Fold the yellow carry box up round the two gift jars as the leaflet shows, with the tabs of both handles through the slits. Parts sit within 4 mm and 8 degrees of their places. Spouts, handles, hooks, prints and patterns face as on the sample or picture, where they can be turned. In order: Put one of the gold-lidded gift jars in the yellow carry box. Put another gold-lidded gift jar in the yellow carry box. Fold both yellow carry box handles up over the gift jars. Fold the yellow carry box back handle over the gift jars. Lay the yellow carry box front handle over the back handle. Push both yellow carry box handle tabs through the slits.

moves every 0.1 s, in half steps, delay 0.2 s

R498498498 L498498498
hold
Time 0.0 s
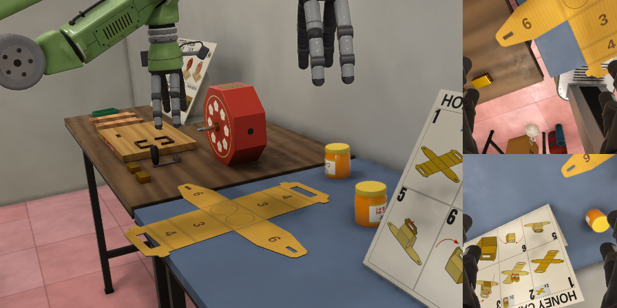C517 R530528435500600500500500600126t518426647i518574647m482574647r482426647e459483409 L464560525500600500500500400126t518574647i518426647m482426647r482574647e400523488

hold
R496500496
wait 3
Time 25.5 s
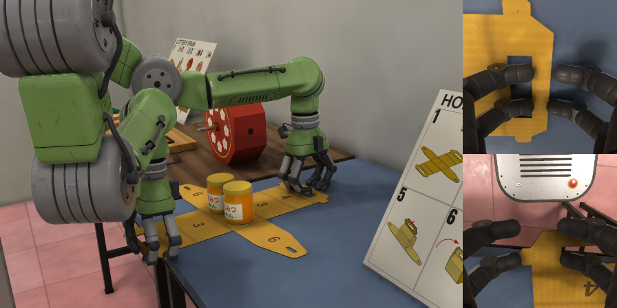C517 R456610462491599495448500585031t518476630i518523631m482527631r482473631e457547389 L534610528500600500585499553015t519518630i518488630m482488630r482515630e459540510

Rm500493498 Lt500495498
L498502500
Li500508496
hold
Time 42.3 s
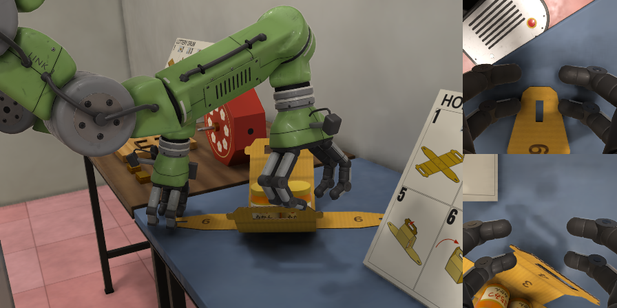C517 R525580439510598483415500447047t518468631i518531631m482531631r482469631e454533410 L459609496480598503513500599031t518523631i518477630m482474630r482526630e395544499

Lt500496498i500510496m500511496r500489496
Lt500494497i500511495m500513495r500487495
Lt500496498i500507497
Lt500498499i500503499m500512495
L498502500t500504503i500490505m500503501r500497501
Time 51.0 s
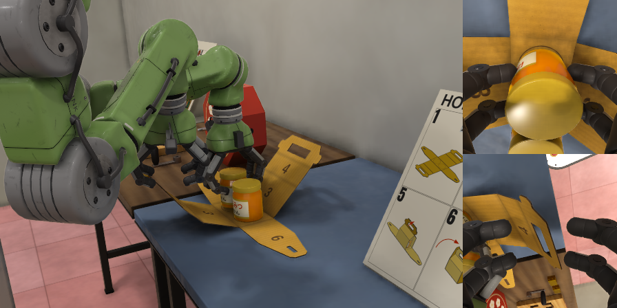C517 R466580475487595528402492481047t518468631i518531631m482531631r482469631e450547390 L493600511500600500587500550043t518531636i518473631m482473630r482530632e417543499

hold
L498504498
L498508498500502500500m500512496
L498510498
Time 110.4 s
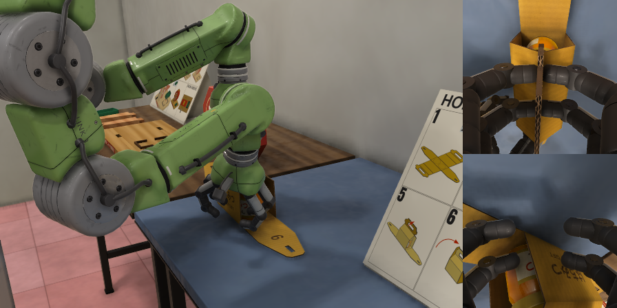C517 R493603485485591539410470533041t518472631i518529631m482528630r482472631e450556405 L496581513496600498593504537000t519507630i518492630m482495628r482506628e425538501

hold
hold
hold
R496500504e502506502
R493500507
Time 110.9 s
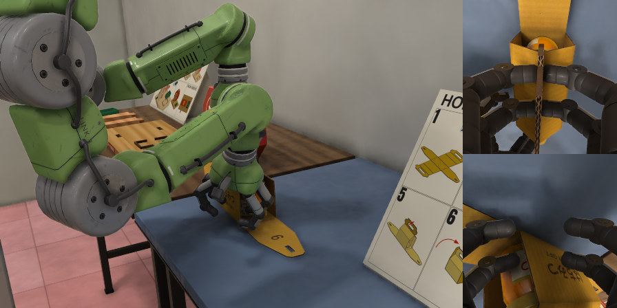C517 R492603486484591539410470533041t518472631i518529631m482528630r482472631e451557405 L496581513496600498593504537000t519507630i518492630m482495628r482506628e425538501

R491500509
R493498509
R495500507
R495500505
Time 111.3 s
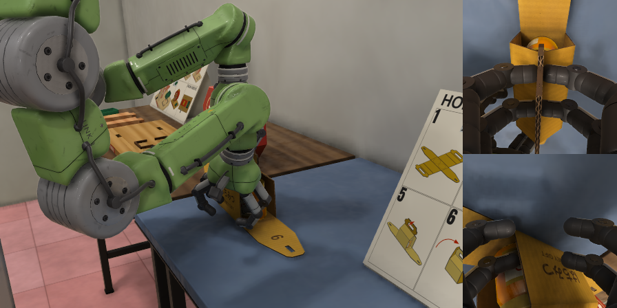C517 R491603488484591539410470533041t518472631i518529631m482528630r482472631e451557405 L496581513496600498593504537000t519507630i518492630m482495628r482506628e425538501

Lt500489495i499524476
R496500502
hold
hold
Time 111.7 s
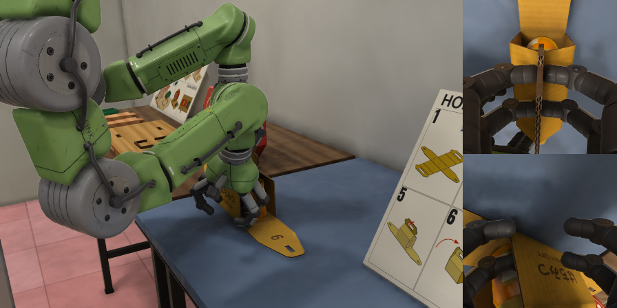C517 R490603489484591539410470533041t518472631i518529631m482528630r482472631e452557405 L496581513496600498593504537000t519507630i518492630m482495628r482506628e425538501

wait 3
Re504510504
R500500502
hold
hold
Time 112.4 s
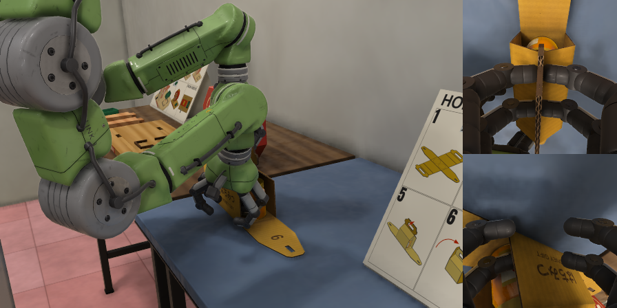C517 R490603489484591539410470533041t518472631i518529631m482528630r482472631e452558405 L496581513496600498593504537000t519507631i518493630m482495628r482506628e425538501

hold
R503498492 L496508498
R510498481500498498500t500497500i500503500m500503500r500497500
R517496470498496496500 L494508499
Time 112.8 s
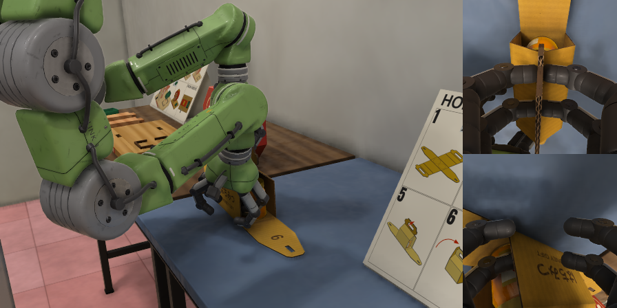C517 R490603489484591539410470533041t518472631i518529631m482528630r482472631e452558406 L496581513496600498593504537000t519507631i518493630m482495628r482506628e425538501

R523496459495492495500r500497500 Li499524475
R537492451486480488500
R548490448477468479500
R552488446471460475500
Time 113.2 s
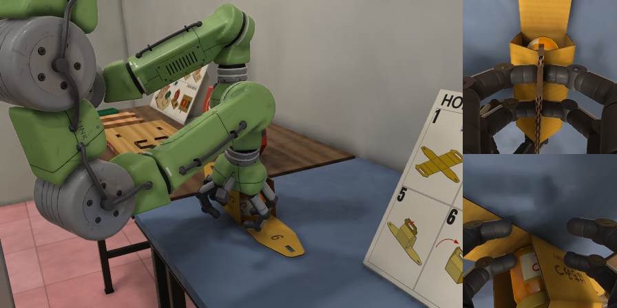C517 R495603481486592536408474529046t518469631i518531631m482531631r482469631e450557405 L496581513496600498593504537000t519507631i518493630m482495628r482506628e425538501

R554490445467458476500e525498525 Le498502498
R554492443465456478500 L496508498
R554496441466454482500
R551506440464454484500
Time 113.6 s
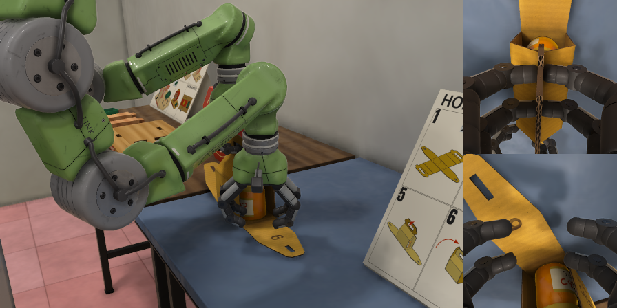C517 R507601469495599514400494504047t518469631i518531631m482531631r482469631e454556409 L496581513496600498593504537000t519507631i518493630m482495628r482506628e425538501

R547516440462454486500
R536518449467462490500
R526514465475472493500
R514508480485484496500
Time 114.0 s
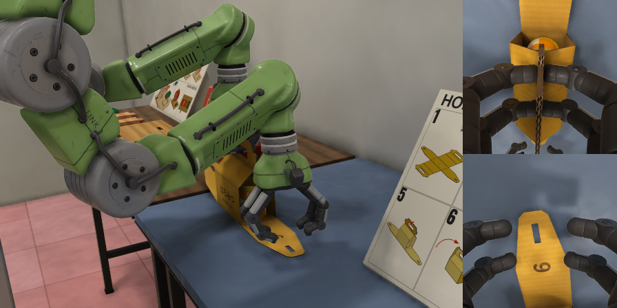C517 R517603456505599488404501471047t518469631i518531631m482531631r482469631e458554413 L496581513496600498593504537000t519507631i518493630m482495628r482506628e425538501

hold
Lt500490495i499524475
hold
R500500500502500500500
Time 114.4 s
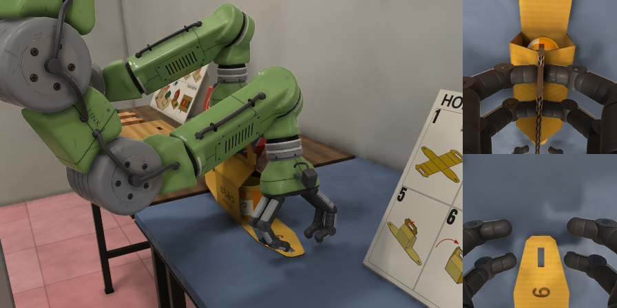C517 R520604452508598480407500462047t518469631i518531631m482531631r482469631e458553413 L496581513496600498593504537000t519507631i518493630m482495628r482506628e425538501

R500504498506500503500
R500508498513500507500
R500514498521500508500
R500516498523500509500
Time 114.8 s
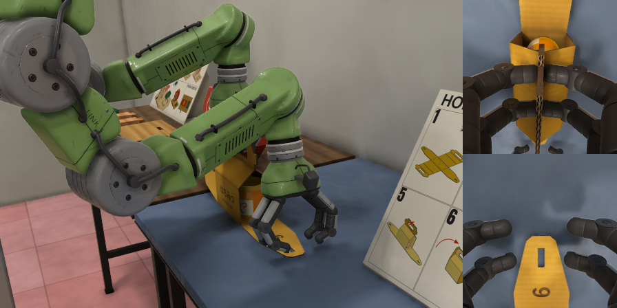C517 R520605452507598484407500462047t518469631i518531631m482531631r482469631e458554413 L496581513496600498593504537000t519507631i518493630m482495628r482506628e425538501

R500518498519500508500 Lt500490496i499524475
R500518500513500505500 Li499524475
R500516500 Li499524475
R500510500502500500500 Li499524474
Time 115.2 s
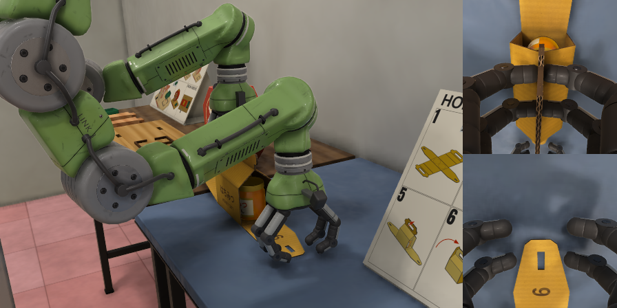C517 R520608452501600498407500462047t518469631i518531631m482531631r482469631e456555412 L496581513496600498593504537000t519507631i518493630m482495628r482506628e425538501

R500504500 Li499524474
Li499524474
Li499524475
Rt500501500i500497500m500498500r500503500
Rt500507500i500495500m500495500r500505500
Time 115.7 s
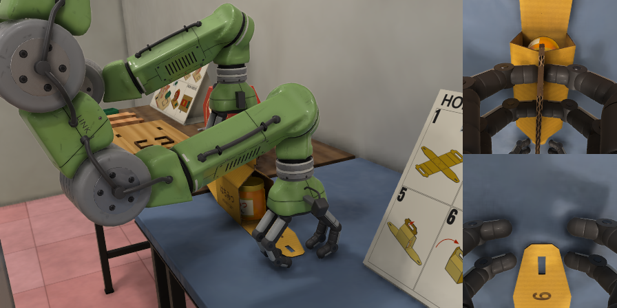C517 R520610452500600500407500462047t518469631i518532630m482531630r482469630e455556411 L496581513496600498593504537000t519508631i518493629m482495628r482506628e425538501

Rt500509500
Rt500506500i500495500m500495500r500505500
R498502498i500495500m500495500r500505500
Rt500501500i500495500
Rt500497500i500499500m500499500r500501500 Li499524474
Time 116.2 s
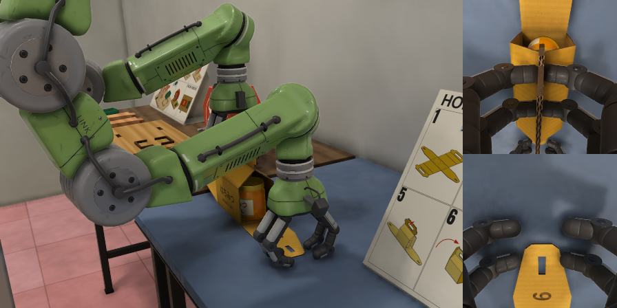C517 R520610452500600500407500462034t518477631i518527630m482527630r482474630e455556411 L496581513496600498593504537000t519508631i518493629m482495628r482506628e425538501

Rt500499499i500498499m500497499r500503499 Li499524475
R500500500i500497498m500495498r500504498 Li499524475
R498492500498500498500t500503499i500495498m500494498r500506498 Li499524475
R498480502496500498500i500496499m500493498r500506498 Li499524474
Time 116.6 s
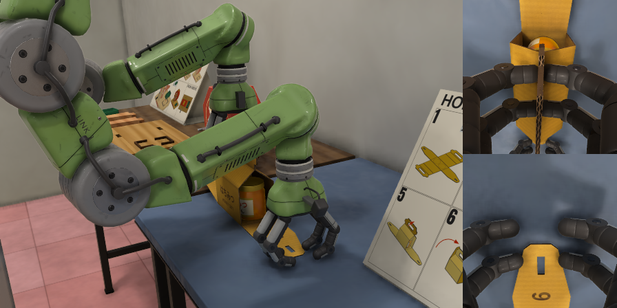C517 R520610452500600500407500462032t518475630i518523630m482525630r482476630e455556411 L496581513496600498593504537000t519508631i518493629m482495628r482506628e425538501

R496464504492500497500 Li499524474
R497452508489500495500 Li499524474
R493444513487500495500 Li499524474
R492442517485500494500 Li499524475
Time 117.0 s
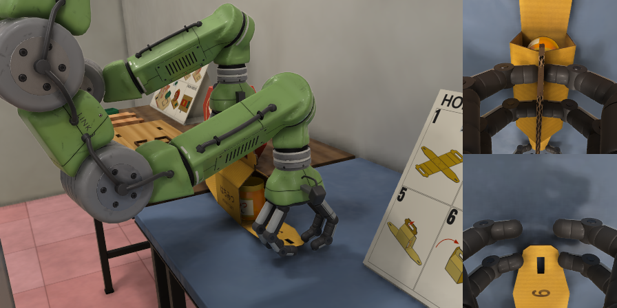C517 R520605452502600496407501462025t518478629i518519628m482525630r482476630e456555412 L496581513496600498593504537000t519508631i518493629m482495628r482506628e425538501

R490444521485502494500 Li499524475
R489446525487502495500 Li499524475
R489454525490500497500t500498500i500503501m500497499r500503498 Li499524475
R490466519492500497500t500494501i500509502m500503500r500497500e510468513 Li499524475
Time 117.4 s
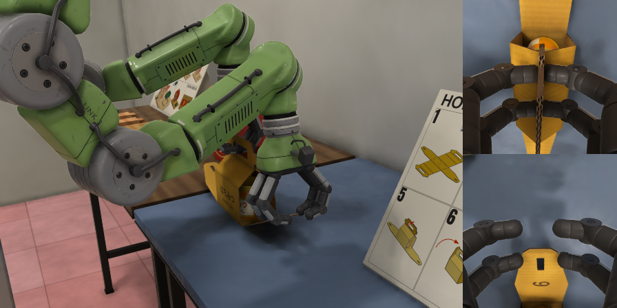C517 R519593456507599485407501463025t518478629i518519628m482525630r482476631e459550414 L496581513496600498593504537000t519508631i518493629m482495628r482506628e425538501

R498486502500500502500t500491501i500512502m500507500r500494500e500482500 Li499524475
R506506483513500505500t500492501r500493500e488498487 Li499524475
R512522464523500509500m500505501e477510477 Li499524475
R517528454527500511500t500499500i500497500m500497500r500504500 Li499524475
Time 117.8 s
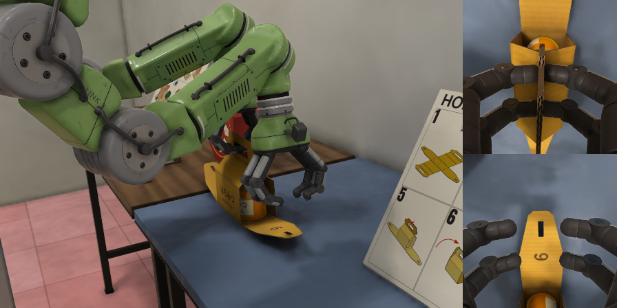C517 R518588458507598483407500462040t518471630i518527630m482528630r482472630e461545416 L496581513496600498593504537000t519508631i518493629m482495628r482506628e425537501

R520540449521500508500t500506500i500490500m500490500r500511500 Li499524475
R518552452510500503500t500511500i500488500m500488500r500512500 Li499524475
R514558466504500502500t500511500i500490500m500489500r500507500 Li499524475
R508554481t500509500i500495500m500495500r500505500 Li499524475
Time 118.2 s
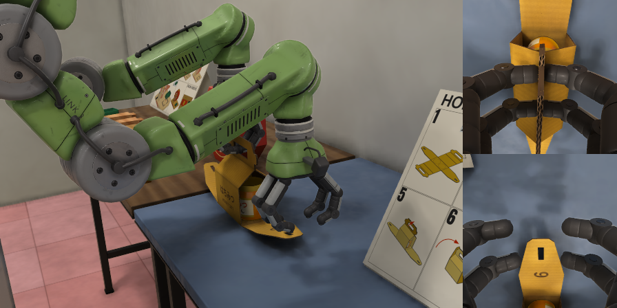C517 R522596449501600499407500463037t518472631i518525630m482525630r482476631e456548412 L496581513496600498593504537000t519508631i518493629m482495628r482506628e425538501

R503544490t500496500i500499500m500499500r500502500 Li499524475
R499532494t500498499i500496498m500496498r500506498 Li499524475
R500516496t500500499i500499500m500499500r500502500 Li499524475
R500504498t500506500 Li499524475
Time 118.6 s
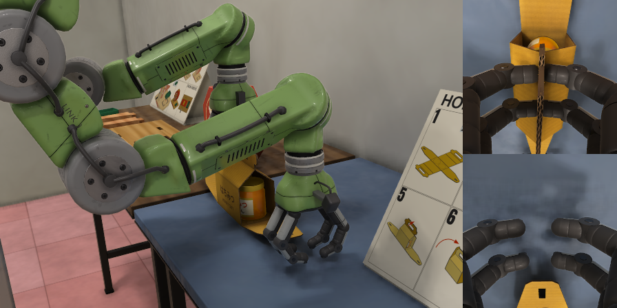C517 R523606445500600500407500463024t518478631i518518630m482518630r482482631e454552411 L496581513496600498593504537000t519508631i518493629m482495628r482506628e425538501

Rt500503500i500498500m500498500r500502500 Li499524475
Rt500502501i500501501m500500501r500499501 Li499524475
Rt500501500i500498500m500498500r500501500 Li499524475
Ri500501500m500501500r500498500 L494508497i499524475
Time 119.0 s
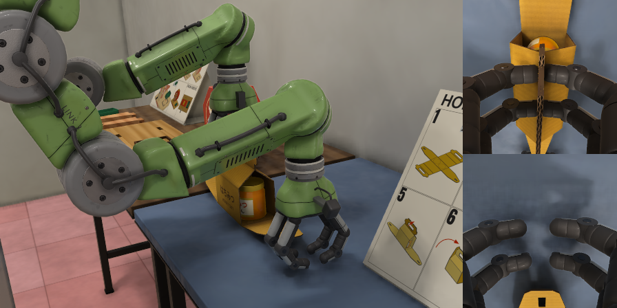C517 R523608444500600500407500463019t518482630i518516630m482516630r482484630e454552411 L496581513496600498593504537000t519508631i518493629m482495628r482506628e425538501

Rt500501500i500501500m500501500r500499500 L492508497i499524475
L489506495i499524475
L489506495i499524475
L492506497t500489495i499524475
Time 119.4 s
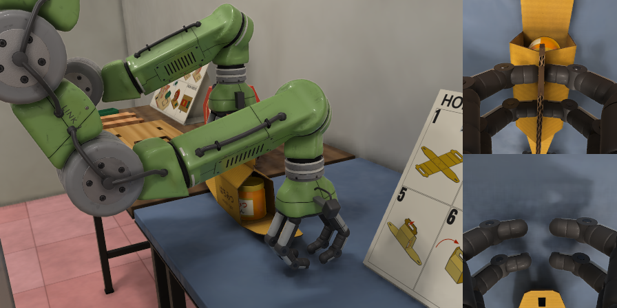C517 R523608444500600500407500463018t518483630i518516630m482517630r482483630e454552411 L495581513496600498593504537000t519508631i518493629m482495628r482506628e424538501

L494508497i499524475
Li499524475
Li499524475
L498506500i499524475
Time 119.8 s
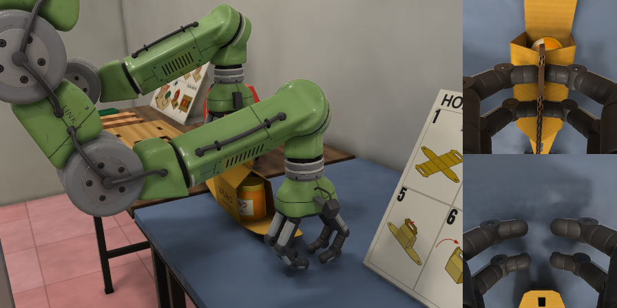C517 R523608444500600500407500463018t518483630i518517630m482517630r482483630e454552411 L494581513496600498593504537000t519508632i518493629m482495628r482506628e423538501

L502506502i499524475
L506506503i499524475
L506508503i499524475
Li499524475
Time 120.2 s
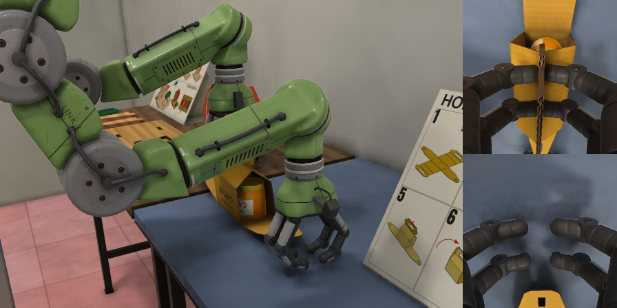C517 R523608444500600500407500463018t518483630i518517630m482517630r482483630e454552411 L495581513496600498593504537000t519507632i518493629m482495628r482506628e423538501

Li499524475
Li499524475
Li499524475
R498500502 Li499524475
R491500513 Li499524475
R485498526 L496506498i499524475
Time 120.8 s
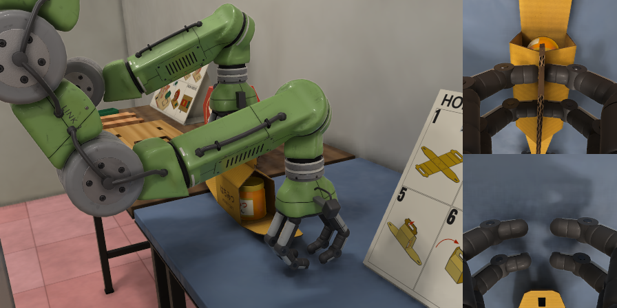C517 R523608444500600500407500463018t518483630i518517630m482517630r482483630e454552411 L496581513496600498593504537000t519508632i518493629m482495628r482506628e425538501

R480494539 Li499524475
R479486547 Lt500489494i499524475
R481468543 Li499524475
R484448536 Li499524475
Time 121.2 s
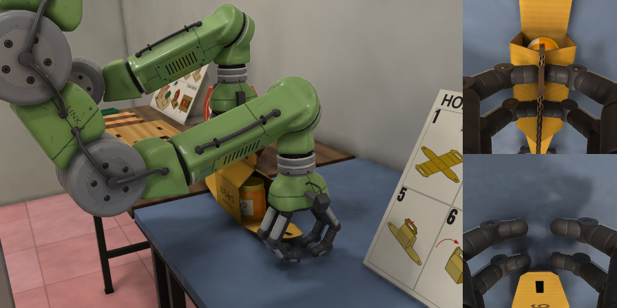C517 R520607451501600499407500463018t518483630i518517630m482517630r482483630e454552411 L496581513496600498593504537000t519508632i518493629m482495628r482506628e425537501

R484438532 Li499524475
R484436534 Li499524475
R483438540 Li499524475
R479444547 Li499524475
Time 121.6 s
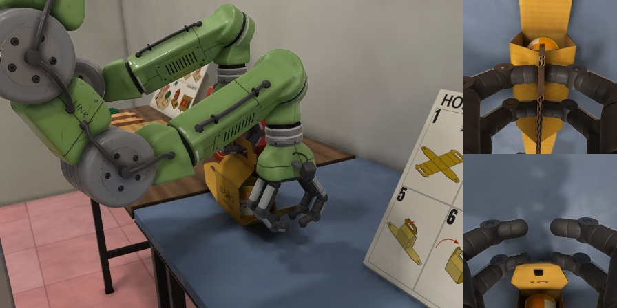C517 R517596459501600500407501463018t518483630i518517630m482517630r482483630e457550412 L496581513496600498593504537000t519508632i518493629m482495628r482506628e425537501

R476450553 Li499524475
R475456559e519470524 Li499524475e498506498
R477466559 Li499524475
R478476555 Li499524475
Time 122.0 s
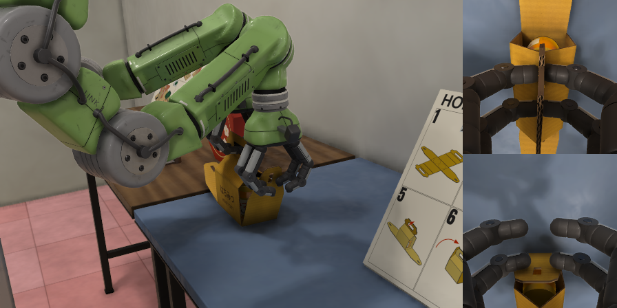C517 R512584469501600500407501463018t518483630i518517630m482517630r482483631e461545416 L496581513496600498593504537000t519508632i518493629m482495628r482506628e425537501

R483486540 L496506498i499524475
R487492528 Li499524475
R490496517 Li499524475
R492496515 Li499524475
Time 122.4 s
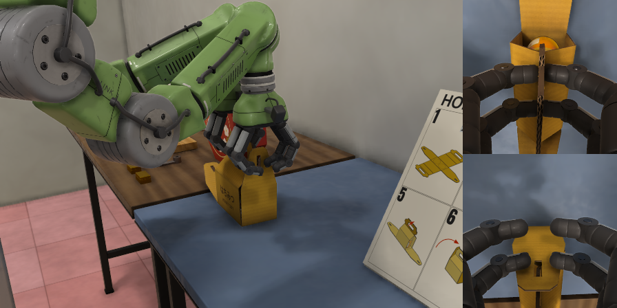C517 R508580480501600499407500463018t518483630i518517630m482517630r482483631e464541421 L496581513496600498593504537000t519508632i518493629m482495628r482506628e425538501

R493496513 Li499524475
R495498509 Li499524475
Li499524475
Li499524475
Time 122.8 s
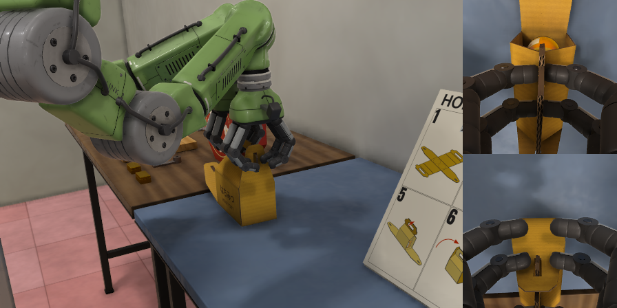C517 R507579483500600500407500463018t518483630i518517630m482517630r482483631e465541423 L496581513496600498593504537000t519508632i518493629m482495628r482506628e425538501

Li499524476
Li499524476
Lt500492495i499519483m500515490r500484490
Lt500497499i500508495m500506497r500494497
L496504498t500501500i500499500m500500501r500499500
Lt500502500m500499500r500501500e498496498
L498502498t500502500i500498500m500498500r500502500
Lt500502500i500498500m500498500r500503500
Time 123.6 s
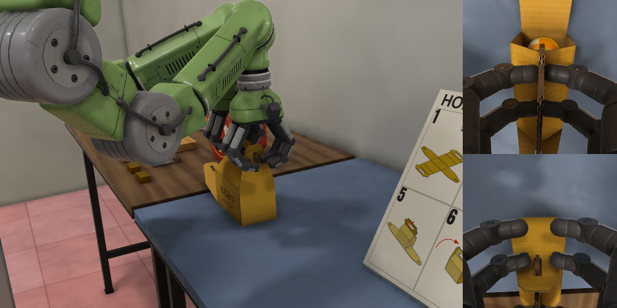C517 R507579483500600500407500463018t518483630i518517630m482517630r482483631e465541423 L496581513496600498593504537001t519509632i518492630m482494628r482506628e425538501

L498500496t500506501i500494500m500494501r500505501
Lt500511499i500488500m500486502r500511501
L496496500t500514500i500484501m500478503r500516502
L495496507t500516499i500482501m500479502r500520501
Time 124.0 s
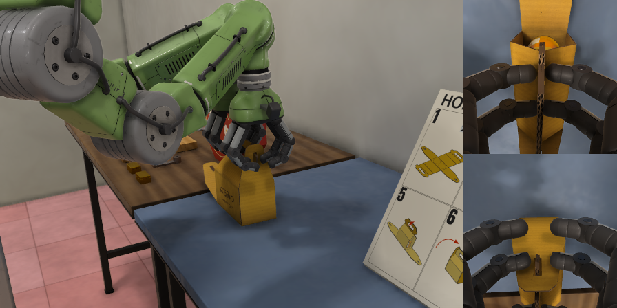C517 R507579483500600500407500463018t518483630i518517630m482517630r482483631e465541423 L495581513496600498593505537009t519513632i518488630m482491628r482510629e424537501

R500500498 L492498517m500486501
L483500540502502498500i500493500m500494500
L475498563502500496500
L468500574502496496500
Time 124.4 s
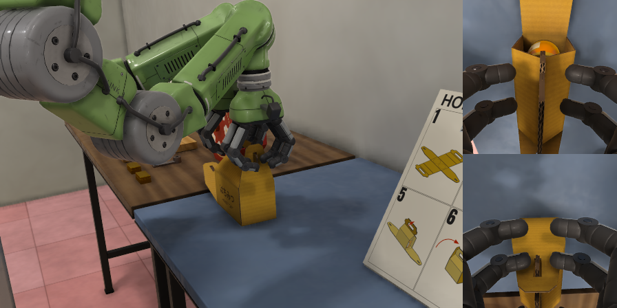C517 R507579483500600500407500463018t518483630i518517630m482517630r482483631e465541423 L494580516496600498593504537044t519530631i518470631m482469631r482530630e424537501

Re498494498 L466508568499490494500
L464522538495472493500
L464536506491452493500
R498498498 L464546484487440495500
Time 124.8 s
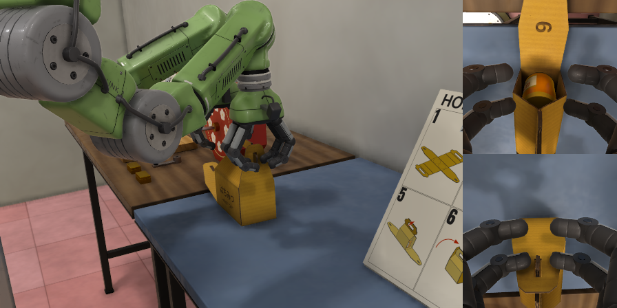C517 R507580483500600500407500463018t518483630i518517630m482517630r482483631e465541423 L488582531501600497591501542047t519531631i518469631m482469631r482532630e420539503

L467552474483436496500
L468552468481436496500
L472548467482442498500t499498500i500503500m500503500r500497500
L486538467486460500500t499496500i500505500m500505500r500495500
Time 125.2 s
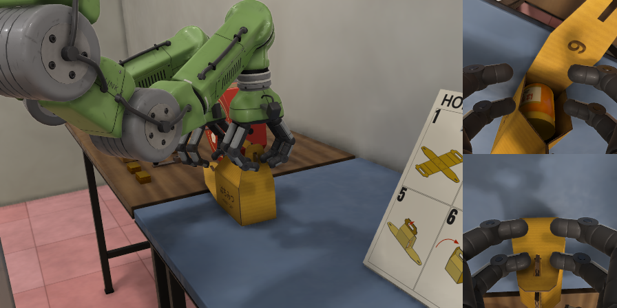C517 R507579483500600500407500463018t518483630i518517630m482517630r482483631e465540423 L481592527507599488563504577047t519531631i518469631m482469631r482532630e410542500

L500526470492478501500i500505500
L508516469t500494500i500505500m500505500r500495500
L512512468500498500500i500504500m500504500r500495500
L511508475i500503500
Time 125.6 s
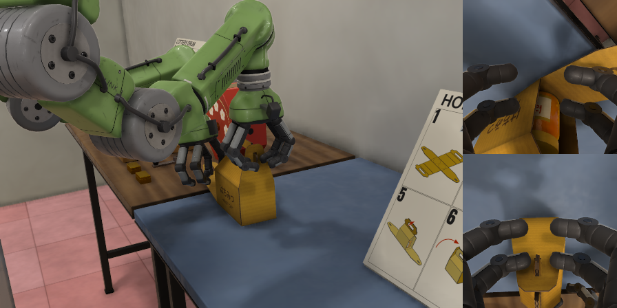C517 R507579483500600500407500463018t518483630i518517630m482517630r482483631e465540423 L479599520511598482541512590039t518528631i518473631m482473631r482528630e404544496

L508504483t500502500m500501500r500499500
L503502492t500498498i500507497m500507497r500494498
Lt500500499i500501500m500501500r500499500
Lt500497499i500504499m500504499r500496499
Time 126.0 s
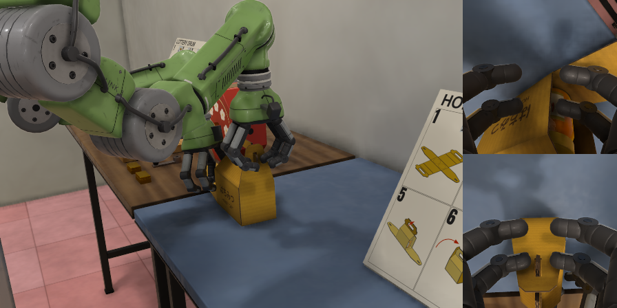C517 R507579483500600500407500463018t518483630i518517630m482517630r482483631e465540423 L482601516511598483541511591032t518525631i518477631m482476630r482524630e404544496

Lt500499500i500497501m500497501r500502501
Lt500499501m500498501
Lt500500501
L498498498
R498498496
L498498498
hold
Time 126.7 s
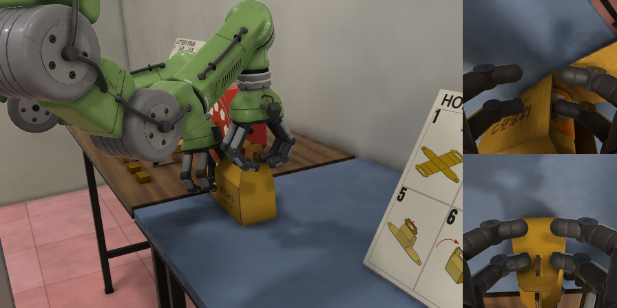C517 R507579483500600500407500463018t518483630i518517630m482517630r482483631e465540423 L481601516511598482541511590030t518523631i518477630m482477630r482523630e404544496

hold
L502500496
L503500492
L503498492
L501498492
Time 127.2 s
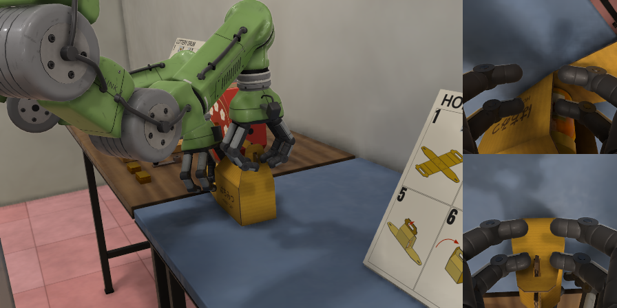C517 R507579483500600500407500463018t518483630i518517630m482517630r482483631e465540423 L482601515511598482541511590030t518523631i518477630m482477630r482523630e404544496

L499498492
L497500492
hold
L498500496
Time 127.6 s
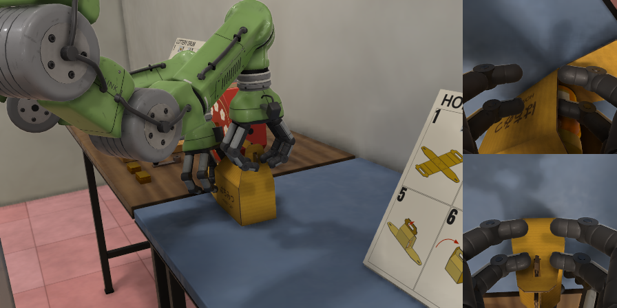C517 R507579483500600500407500463018t518483630i518517630m482517630r482483631e465540423 L482601514511598483541511590030t518523631i518477630m482477630r482523630e403544496

L498498496
hold
hold
hold
L500500496
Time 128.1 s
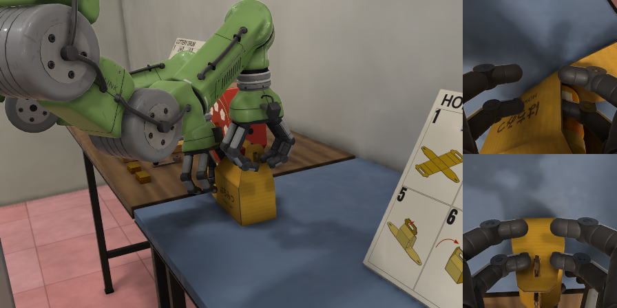C517 R507579483500600500407500463018t518483630i518517630m482517630r482483631e465540423 L482601513511598482541511590030t518523631i518477630m482477630r482523630e403544496

hold
L499498494
L497498494
hold
hold
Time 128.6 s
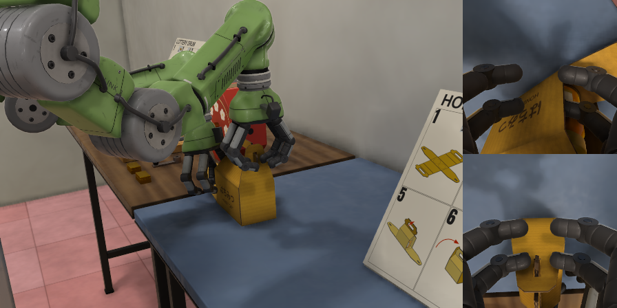C517 R507579483500600500407500463018t518483630i518517630m482517630r482483631e465540423 L482601512511598482541511590030t518523631i518477630m482477630r482523630e403544496

hold
L497498506
L494496517
L489494527
L485492540502500500500
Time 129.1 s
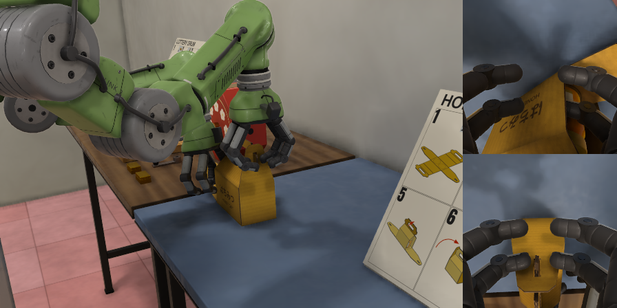C517 R507579483500600500407500463018t518483630i518517630m482517630r482483631e465540423 L482601513511598482541511590030t518523631i518477630m482477630r482523630e403544496

L483490558508502503500
L481492577515504504500
L480494587521506506500
L479494593523506507500
